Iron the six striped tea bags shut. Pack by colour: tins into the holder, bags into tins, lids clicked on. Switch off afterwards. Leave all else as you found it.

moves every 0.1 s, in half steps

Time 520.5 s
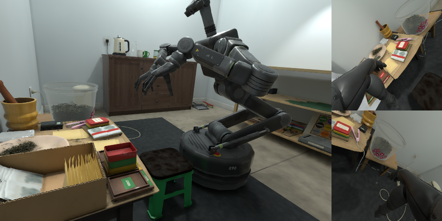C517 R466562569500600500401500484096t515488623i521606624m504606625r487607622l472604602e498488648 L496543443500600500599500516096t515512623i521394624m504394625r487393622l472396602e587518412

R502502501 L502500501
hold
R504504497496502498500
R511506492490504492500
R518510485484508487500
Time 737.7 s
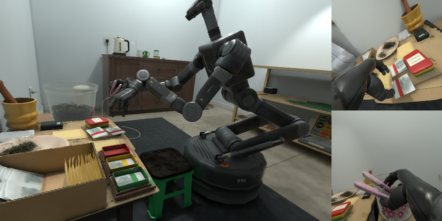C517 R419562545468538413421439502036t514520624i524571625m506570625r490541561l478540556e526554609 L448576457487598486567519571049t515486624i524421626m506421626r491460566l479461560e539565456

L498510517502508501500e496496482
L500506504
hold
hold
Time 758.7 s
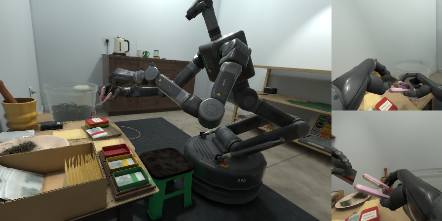C517 R420562493468538413421439502037t512519624i524572625m506571625r490541561l478540555e518559576 L440542472440564547579555526002t515463623i524447625m506444625r490458559l478460554e549554414

R498498606497498501500e514500574 L510536465499468486500
R500500607e516500566 L510536465499466486500
R499500609497498501500e516494566 L511538463497464485500
R499498609497498501500e514490562 L511536463497464485500
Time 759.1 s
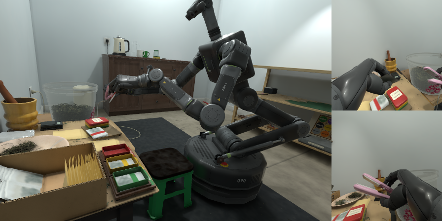C517 R420562514469537412421439502037t512519624i524572625m506571625r490541561l478540555e521558592 L442549464438571533577548543002t515462623i524447625m506444625r490458559l478460554e553561421

R498498606497496501500e513490555 L509536464499466486500
R497498608e513488551 L510536462499466486500
R497500608498498499500 L510534462498466483500
R500498600 L510530462498466483500
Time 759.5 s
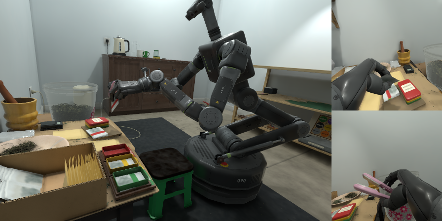C517 R419562537471535411421439502037t512519624i524572625m506571625r490541561l478540555e524556603 L444557455440578518569540561002t514462623i524447625m506444625r490458559l478460554e553565428

R500500562497498501500 L511526460497466485500
R499500522 L512524458497466485500
L510518457499466486500
R501500498 L508514461499466486500
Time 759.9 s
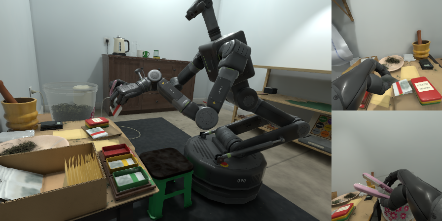C517 R419562545471534411421439502037t512519624i524572625m506571625r490541561l478540555e525554606 L447562445447585501553532578002t514462623i524447625m506444625r490458559l478460554e551566434

L509510464497466485500e469492519
L510508462498466483500
L508506461500466484500
L509504459499466486500
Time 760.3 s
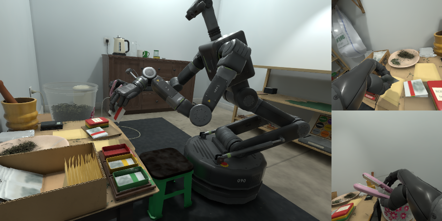C517 R419562545471534411421439502037t512519624i524572625m506571625r490541561l478540555e525554606 L449564436459591488536528589002t514462623i524447625m506444625r490458559l478460554e545565438

L510500457497466485500
L508500456498466483500
L507500458498466483500
L509500459499466486500
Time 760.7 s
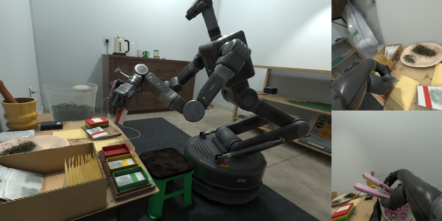C517 R419562545471534411421439502037t512519624i524572625m506571625r490541561l478540555e525554606 L451564427474594479515526595002t514462623i524447625m506444625r490458559l478460554e537561441

L508500456499466486500
L508500456497466485500
L507502458497466485500
L507506458499468486500
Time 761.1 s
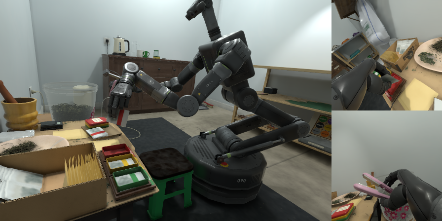C517 R419562545471534411421439502037t512519624i524572625m506571625r490541561l478540555e525554606 L454564417491596473494526596002t514462623i524447625m506444625r490458559l478460554e530556442

L509508455500466484500e465474515
L509512455500466484500e466474525
L510522453499466486500e466472520
L510528448497468485500e468468505
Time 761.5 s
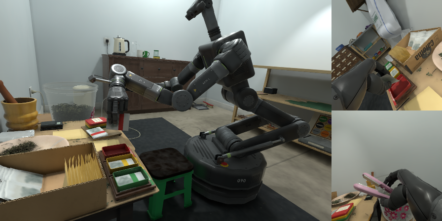C517 R419562545471534411421439502037t512519624i524572625m506571625r490541561l478540555e525554606 L456568407509596473473528592002t514463623i524447625m506444625r490458559l478460554e522550446

L509536446497468485500e465460497
L509538446499468486500
L508542452500470488500
L508548461499476490500
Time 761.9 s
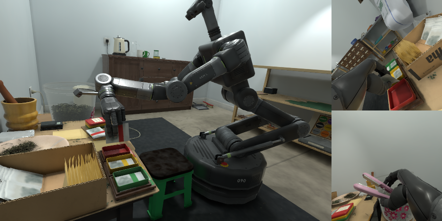C517 R419562545471534411421439502037t512519624i524572625m506571625r490541561l478540555e525554606 L459576397525594477456533584002t514463623i524447625m506444625r490458559l478460554e515540444

L507556479498486495500
L506558494
L502550501500500500500
L500538500
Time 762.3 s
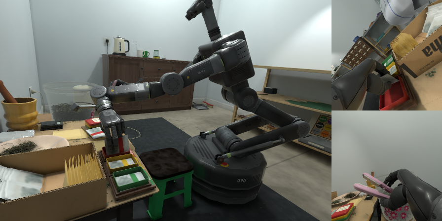C517 R419562545471534411421439502037t512519624i524572625m506571625r490541561l478540555e525554606 L459587395528593477453534582002t514463623i524447625m506444625r490458559l478460554e510532444

L498520504505500503500t501498500i499500500m500501500r500500502l500500501
L497506510509500505500t501501500i500496500m500498500r500501505l501501503
L497496510508500507500t501504501i500493501m500496501l501502503
L497496510506498506500i500494500r500500503l501502503
